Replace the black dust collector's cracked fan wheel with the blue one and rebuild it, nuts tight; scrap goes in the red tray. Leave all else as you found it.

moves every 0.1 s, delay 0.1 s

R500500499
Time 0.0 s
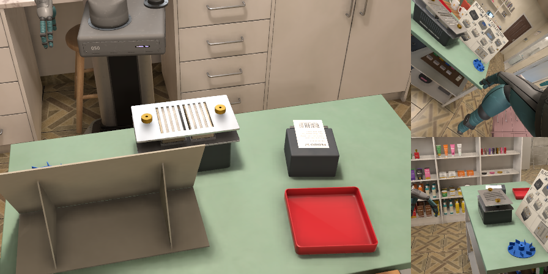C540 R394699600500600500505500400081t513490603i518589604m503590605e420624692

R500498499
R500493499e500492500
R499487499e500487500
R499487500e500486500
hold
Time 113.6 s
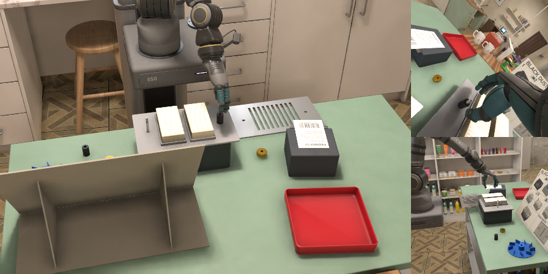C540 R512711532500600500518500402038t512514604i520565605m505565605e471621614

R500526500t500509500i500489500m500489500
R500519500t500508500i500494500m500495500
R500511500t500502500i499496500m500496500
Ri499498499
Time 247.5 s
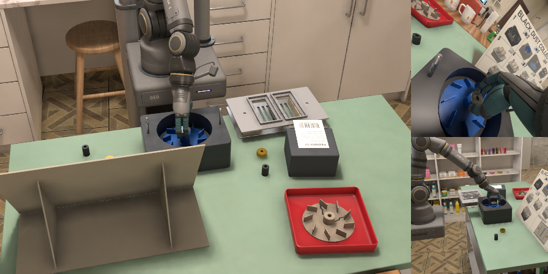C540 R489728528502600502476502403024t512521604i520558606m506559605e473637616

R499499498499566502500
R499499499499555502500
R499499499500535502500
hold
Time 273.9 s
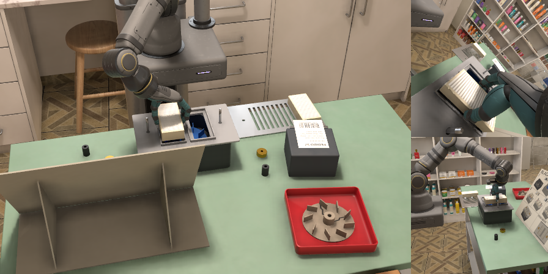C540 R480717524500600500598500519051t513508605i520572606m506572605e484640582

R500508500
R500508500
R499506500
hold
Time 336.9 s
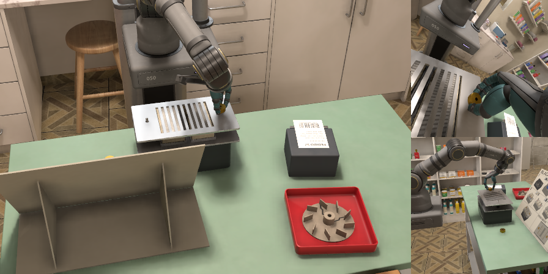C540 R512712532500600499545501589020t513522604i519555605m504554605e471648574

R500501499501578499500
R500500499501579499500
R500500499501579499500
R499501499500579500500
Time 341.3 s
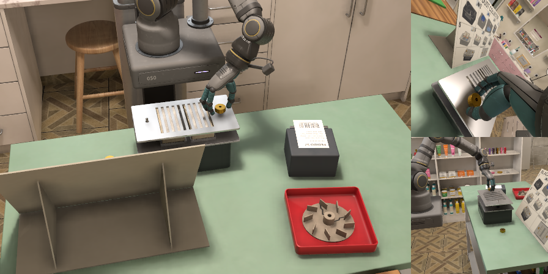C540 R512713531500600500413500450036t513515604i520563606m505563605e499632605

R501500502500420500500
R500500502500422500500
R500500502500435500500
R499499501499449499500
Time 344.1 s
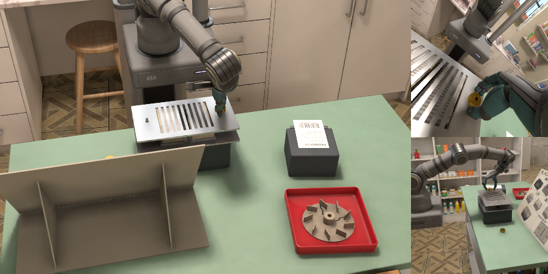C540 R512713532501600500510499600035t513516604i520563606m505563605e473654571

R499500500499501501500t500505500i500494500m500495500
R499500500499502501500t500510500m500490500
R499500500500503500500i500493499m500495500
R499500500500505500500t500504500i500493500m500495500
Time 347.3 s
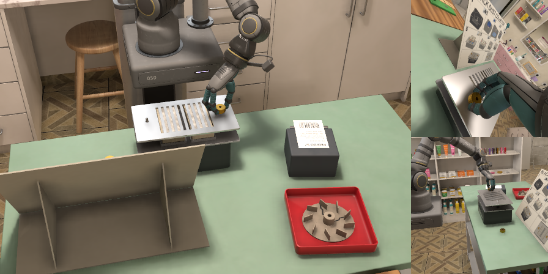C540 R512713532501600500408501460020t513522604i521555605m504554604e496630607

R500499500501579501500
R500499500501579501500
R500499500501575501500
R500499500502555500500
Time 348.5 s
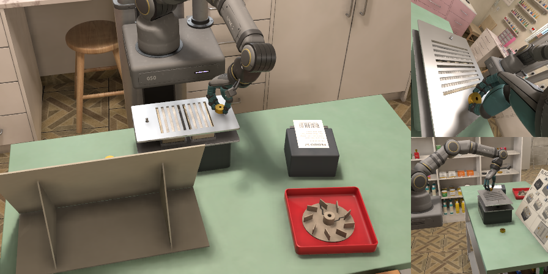C540 R512713532500600500432500574021t512522604i521555605m505555605e503651585

R500499500500475500500t500499500i500502500m501502500
R500499500500456500500t500499500i500502500m500502500
R500499500500440500500t500498500i500503500m500503500
R500499500500428500500t500493500i500507500m500507500
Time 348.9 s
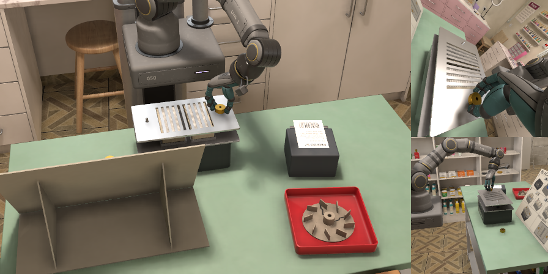C540 R512713532500600500413500550026t512520604i521558605m506558606e504648589

R499499500500423501500t501495500i499506500
R499499500499420501500t501497500i499504500m500503500
R500499500500420501500i499501500
R501500501500420500500
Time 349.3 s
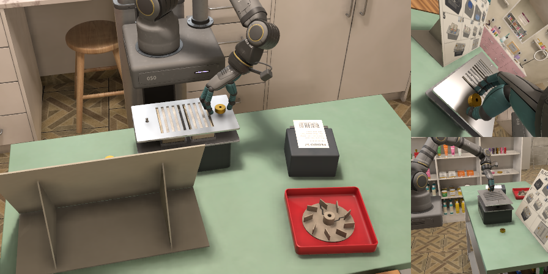C540 R512713531500600500402500481036t512515604i520563606m506564606e501635602

R501500501500420500500
R501500502500420500500
R500500502500422500500
R500500502500435500500
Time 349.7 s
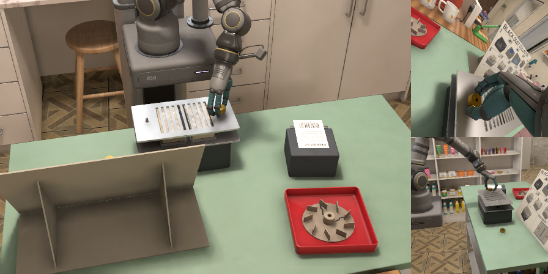C540 R512713531500600501452500412036t513515604i520563606m506563606e488624612

R500499501499449499500
R499498500499461499500
R499498499499466499500
R498499499499468499500
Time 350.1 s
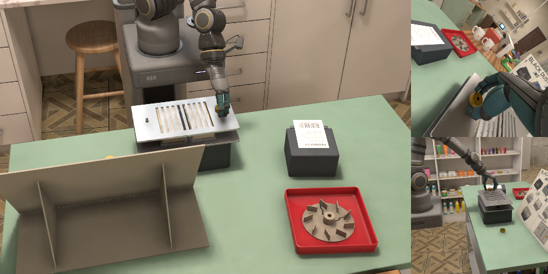C540 R513713532499600501518501402036t513515604i520563606m506563606e478621615

R498499498499468500500
R498499498499468500500
R500499498500467500500e479503484
R501499498500467499500
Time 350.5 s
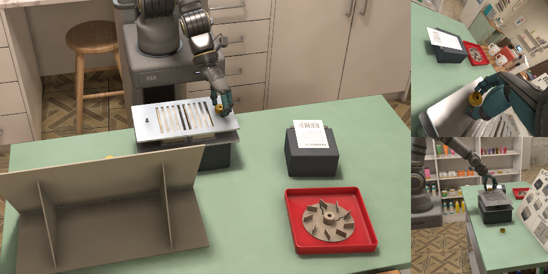C540 R512713532499600500547501412036t513515604i520563606m506563606e473621613

R500498498500463499500
R500498499500451498500
R500498499500437499500
R500499499500427498500
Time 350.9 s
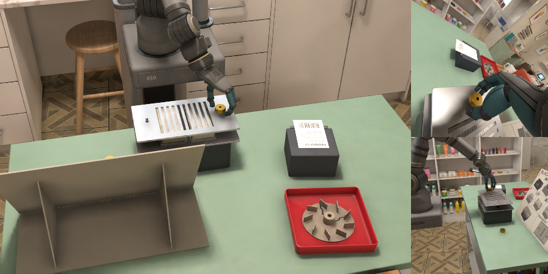C540 R512713532499600501583501444036t513515604i520563606m506563606e466623606

R499499499500423499500
R497500499500421499500
R497501499500421500500
R496502499500421501500
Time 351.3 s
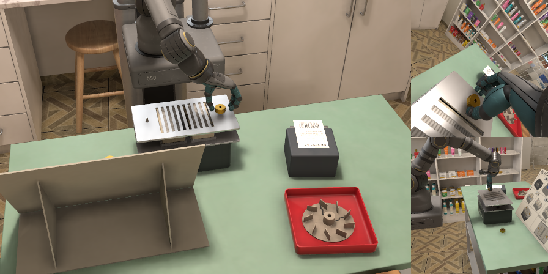C540 R513712532501600499597500524036t513515604i520563606m506563606e459632590

R497502499500421501500
R497502500500421502500
R498502500501426502500
R499502500501447502500
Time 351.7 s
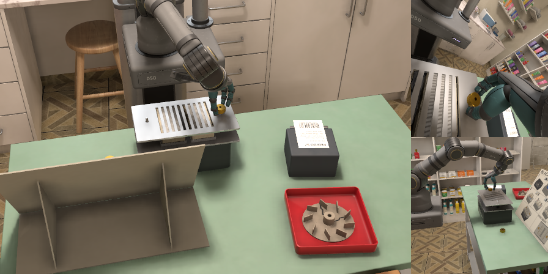C540 R513712532502600499554500584036t513515604i520563606m506563606e465647575

R499501500
R499501500500488502500
R499500500
hold
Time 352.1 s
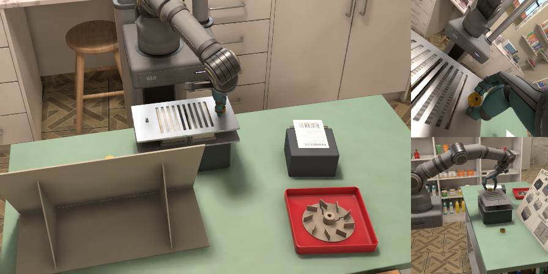C540 R512713532501600500511500599036t513515604i520563606m506563606e473654571

Rt500501500i500499500m500499500
Rt500506500i500493500m500494500
R499500500500501500500t500511500i500489500
R499500500500502500500i500494500m500494500
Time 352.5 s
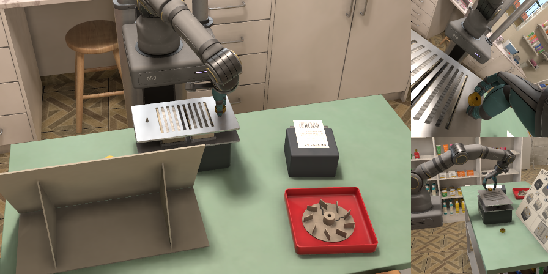C540 R512713532500600500510500600033t513516604i520562606m506562606e473654571

R499500500500503500500t500501500i500495500m500494500
R500500500500509500500t501506498i499495498m500496498
R500500500500517500500t502519494i498489496m499491496
R500500500500533500500t503528489i498486495m499488494
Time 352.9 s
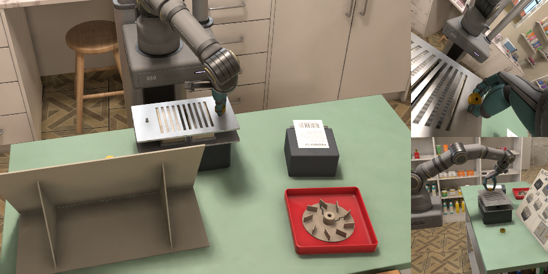C540 R512713532500600500515500599023t512520605i520555606m506556605e472654571

R500499500500551500500
R500499500500567500500t504528489i498485495m500488495
R500499500500575500500
R500498500500579499500t503522493i498488497m500491497
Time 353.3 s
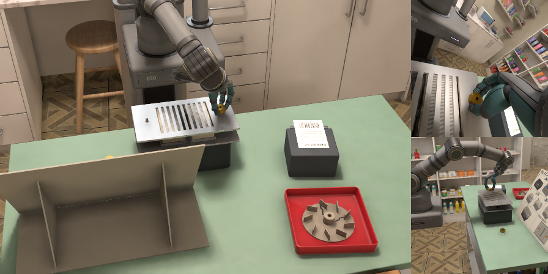C540 R512713532500600500557500582020t512522604i521555605m505555605e465647575

R499499500500579499500t503525491i497487496m499490496
R499499500500580499500t504529488i497485495m499489495
R499499500500580500500t505532486i497484494m499487494
R499499500500576500500
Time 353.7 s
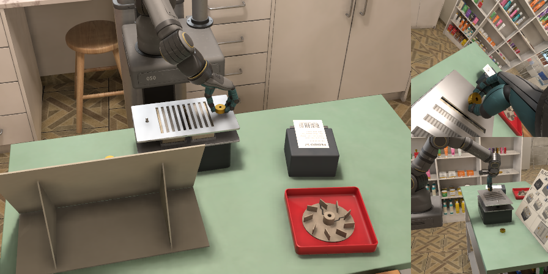C540 R512713532500600500600500499020t512522604i520554605m505555605e459632590

R499499500500570500500
R499500500499563500500
R499499500499553500500
R500499500499543500500
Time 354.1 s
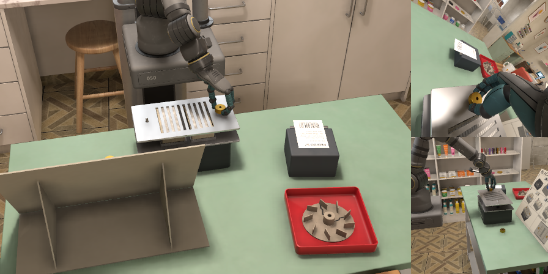C540 R512713532499600501571502430020t512523604i520555605m505556605e466623606

R500499500499536499500
R501499500499532499500t505529487i497482493
R501499500499532500500
R501499500500535501500
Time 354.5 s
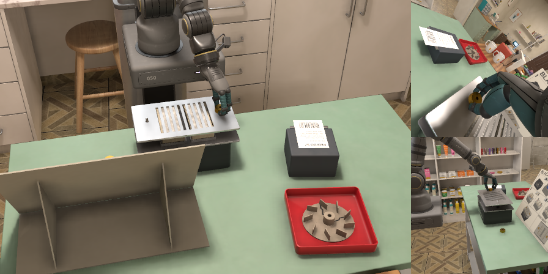C540 R512713532501600501536501407020t512523604i520556605m505556605e473621613

R500499500500539501500
R500498499499543501500
R500499499498549502500
R500499498499560502500
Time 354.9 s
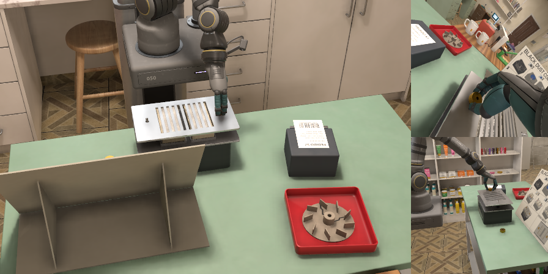C540 R512713532502600502494502400020t512524604i520556605m505557605e478621614

R499499498499569502500
R499498499499576502500
R499498499500578502500
R500499500500579502500
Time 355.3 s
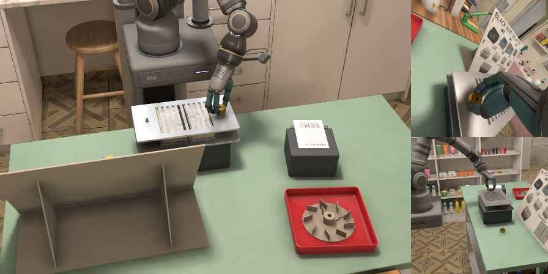C540 R512713532501600500428501431020t513522604i520555605m505555605e489626610

R500499500500579501500
R500499500500580501500
R500499500501579501500
R500499500501579500500
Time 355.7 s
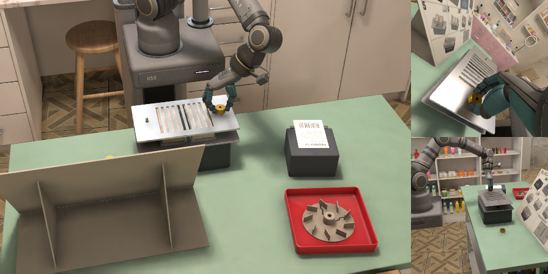C540 R512713532501600499401501511020t512522604i520555605m505555605e501638598

R500499500501568500500
R500499500501545500500
hold
hold
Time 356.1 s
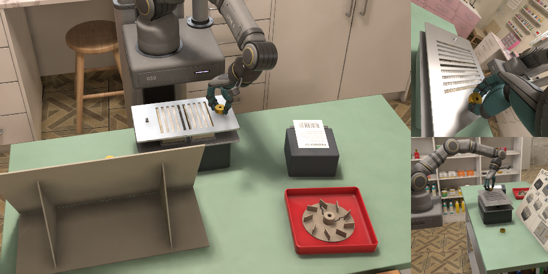C540 R512713532500600499430501572020t512522604i520555605m505555605e502650586

R500498500501502500500
hold
hold
hold
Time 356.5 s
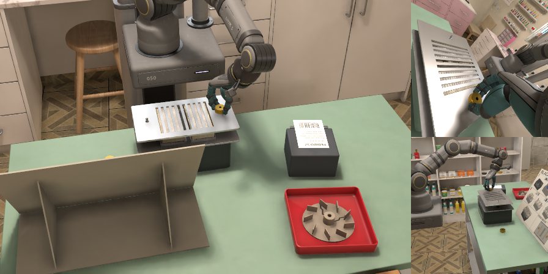C540 R512713532500600500433500574020t513522604i520555605m505555605e502651585

R500499500500499500500t504525491i498486496m500489496
R500499500500496500500t501510498i499495499m500496499
R500499500500487500500t500499500i500501500m500501500
R499499500500475500500t500499500
R499499500500456500500t500498500i500501500m500502500
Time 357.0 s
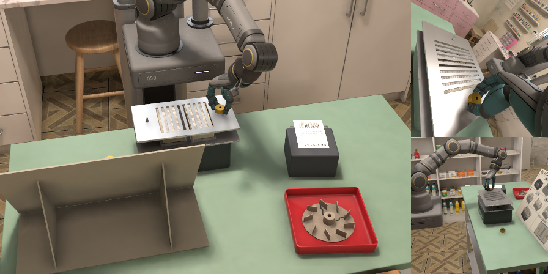C540 R512713532500600500428500569023t513521604i520557606m505557605e502651585

R499499500500440500500t500498500i500501500m500502500
R500499500500428500500t500495500i500505500m500505500
R500499500500423500500t500495500i500506500m500506500
R499499500500420501500m500504500
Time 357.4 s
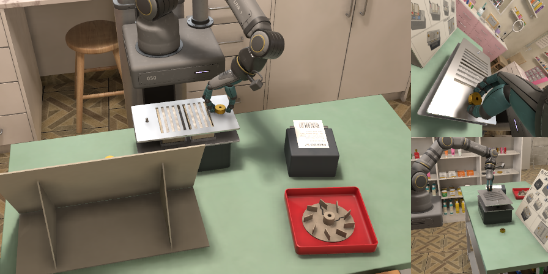C540 R512713531501600500401501513030t513518604i520560606m505560605e503642594

R500499500500420501500t500498500
R500499501500420501500
R500500501500420500500
R500500502500420500500
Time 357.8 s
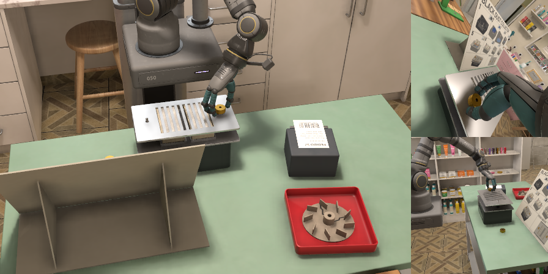C540 R512713531500600500419500441036t513515604i520563606m505563605e494629607

R500500502500422499500t500501500
R500500502500435499500
R499499501499449499500
R499499500499461499500
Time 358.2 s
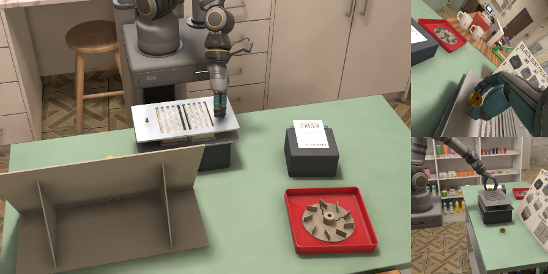C540 R512713532500600502490502400035t513515604i520564606m505563605e481622614

R499499499499467499500
R498499498499469500500
R498499498499468500500
R499499498499467500500
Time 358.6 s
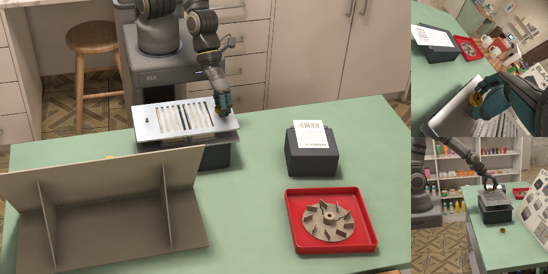C540 R512713532500600501535501406035t513516604i520564606m505563605e475621614

R500499498499467499500
R500498498500467499500
R500498498500463499500
R500498499500451499500e475511470
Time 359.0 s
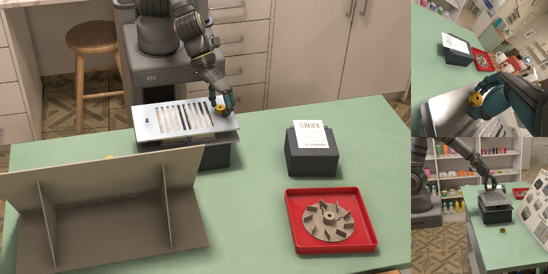C540 R512713532499600501565501424035t513516604i520564606m505563605e469622610

R501499499500437499500
R500499499500427498500
R499499499500423499500
R497500499500421499500
